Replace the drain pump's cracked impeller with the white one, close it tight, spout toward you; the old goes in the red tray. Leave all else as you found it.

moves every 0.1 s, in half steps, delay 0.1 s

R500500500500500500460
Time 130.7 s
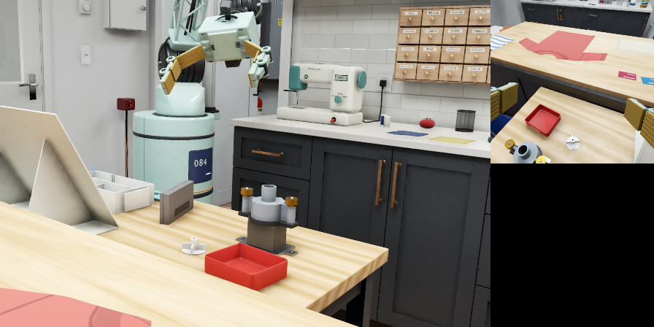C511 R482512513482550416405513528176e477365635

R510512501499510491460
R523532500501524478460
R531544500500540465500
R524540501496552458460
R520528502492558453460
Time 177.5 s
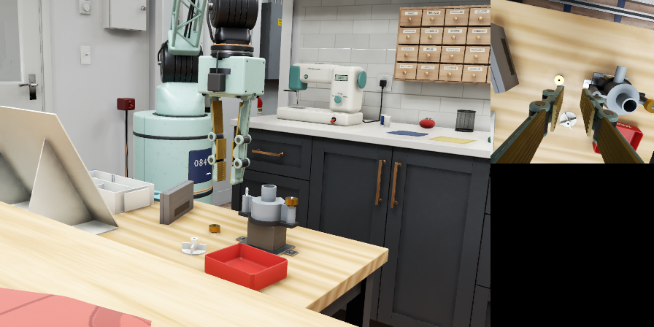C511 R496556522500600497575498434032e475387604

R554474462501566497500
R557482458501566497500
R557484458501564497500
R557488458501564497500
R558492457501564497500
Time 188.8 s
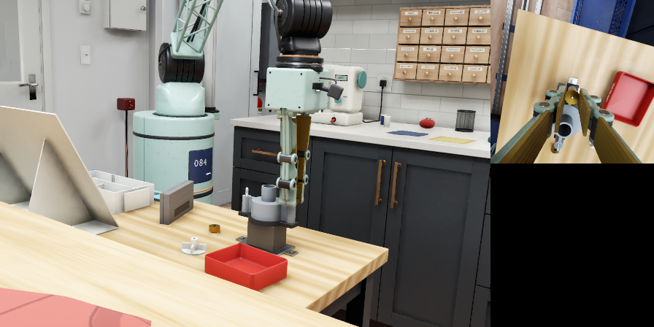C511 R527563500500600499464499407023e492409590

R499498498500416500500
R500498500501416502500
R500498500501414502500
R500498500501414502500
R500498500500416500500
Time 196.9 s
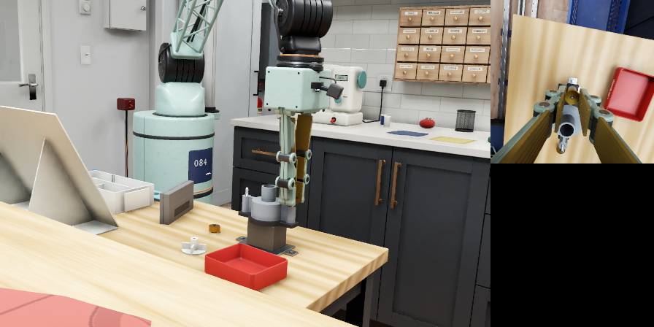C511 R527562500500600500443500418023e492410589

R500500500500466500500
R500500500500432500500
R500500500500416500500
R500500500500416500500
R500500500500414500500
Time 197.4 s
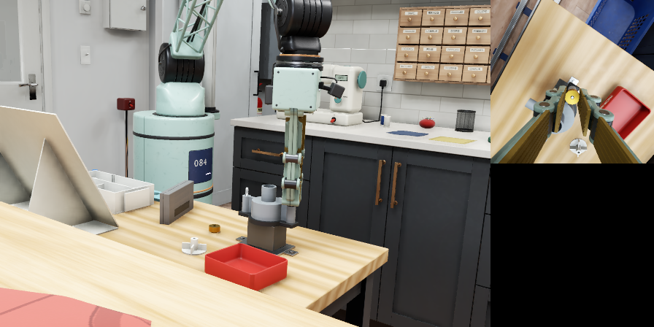C511 R527562500500600500495500400023e492409590

R500500500500414500500
R500500500500416500500
R500500500500416500500
R500500500498416501500
R500500500498416501500
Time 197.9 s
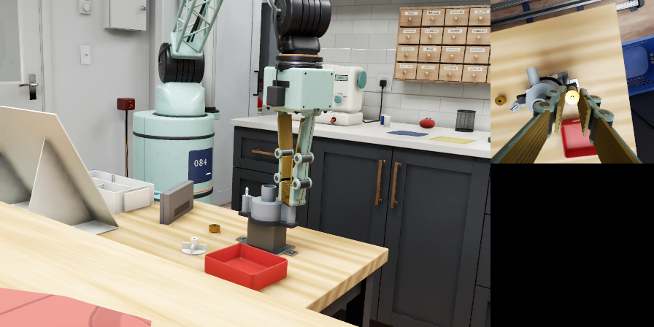C511 R527562500500600500567500425023e492409590

R500500500499414503500
R500500500501414502500
R500500500501416502500
R500500500501416502500
R500500500499416503500
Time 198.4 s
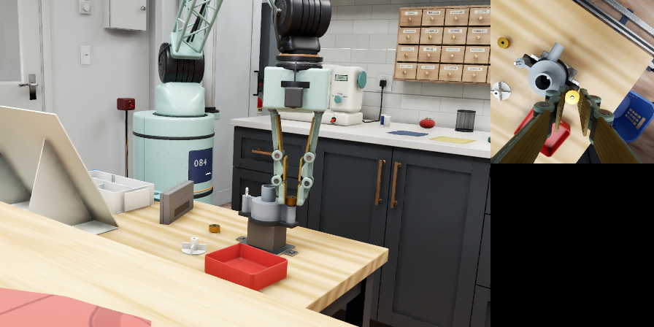C511 R527562500501600500600499494023e492409590

R498500501499416503500
R498500501499416503500
R498500501501414502500
R500500500499414503500
R498500501499416503500
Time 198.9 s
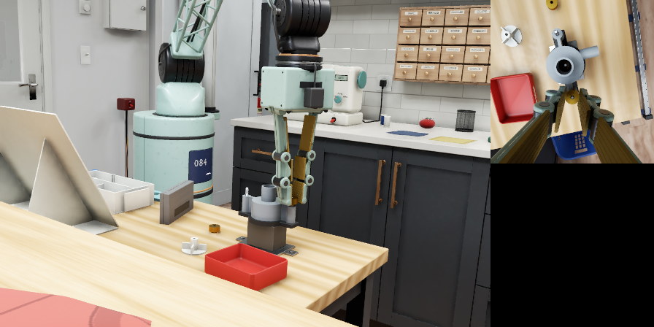C511 R527562500501600500575500566023e492409590

R498500501499416503500
R498500501499414503500
R498500501499416503500
R498500501499416503500
R498500501499416503500
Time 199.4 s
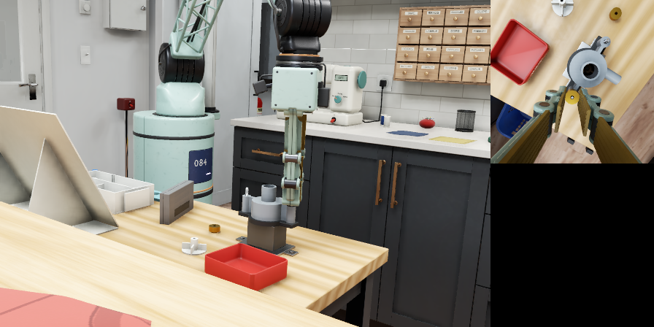C511 R527562500500600500507500600023e492409590

R497500499498416501500
R497500499498416501500
R497500499499414503500
R500500500499414503500
R499500498498416501500
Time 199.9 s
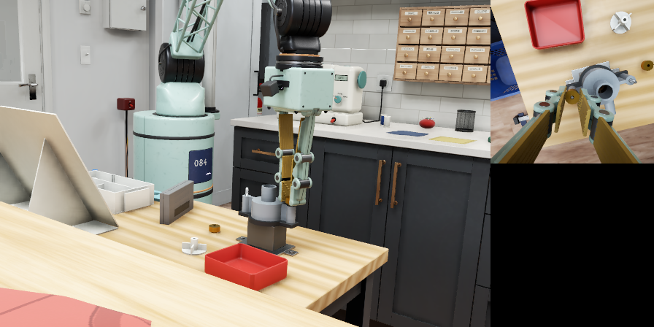C511 R527562500500600500435500576023e492409590

R499500498500416500500
R497500499498416501500
R499500498498416501500
R499500498498416501500
R499500498501420502510
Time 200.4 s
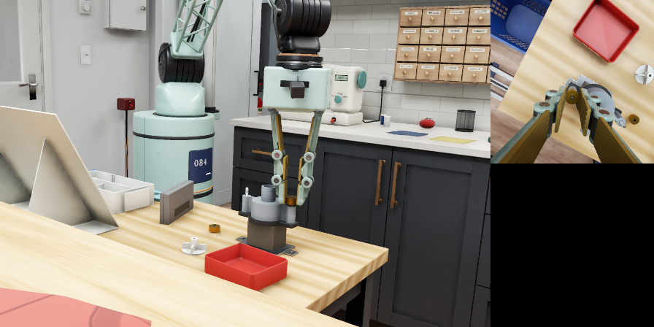C511 R527562500500600500401500517023e492409590

R499500498499444503507
R499500498498472501500
R500498500500492500500
hold
hold
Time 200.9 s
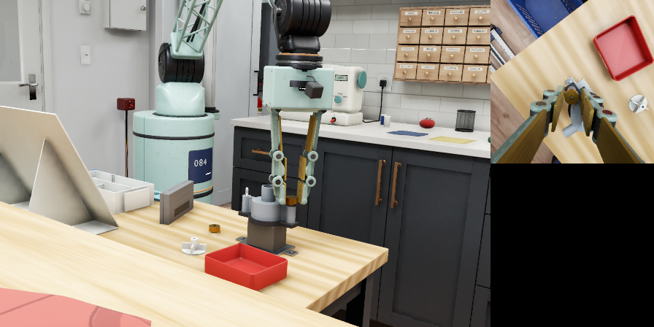C511 R526562500500600500402500482030e492409590

hold
hold
hold
R500500500500534500500
R500500500500568500500
R500500500500584500500
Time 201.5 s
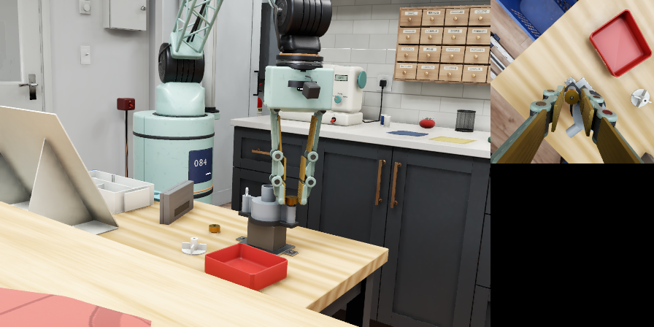C511 R527562500500600500400500498030e492409590

R500500500499586498500
R500500500499586498500
R500500500500586500500
R500500500500584500500
R500502500500584500500
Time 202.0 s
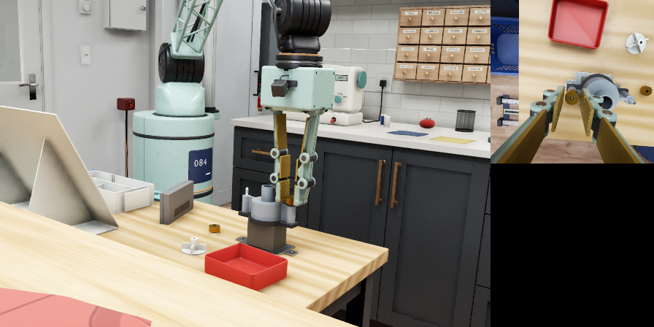C511 R527562500500600500428500569030e492409590

R500500500500584500500
R500500500500584500500
R501500502500584500500
R500500500499584498500
R500500500499584498500
